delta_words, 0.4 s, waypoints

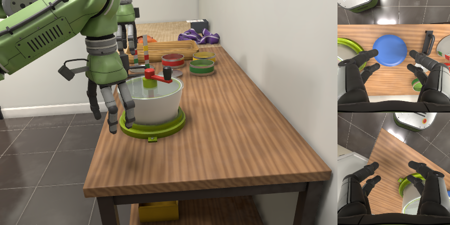R -140 291 578, 0 100 0, -57 0 82, 65, tips 18 -40 146, 18 40 147, -18 41 147, -18 -41 147. L -152 244 1012, 0 100 2, -2 -2 100, 66, tips 18 41 143, 18 -41 142, -18 -41 143, -18 41 143. Base. Camera 410, -2 44 90, 100 5 0

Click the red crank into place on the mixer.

done
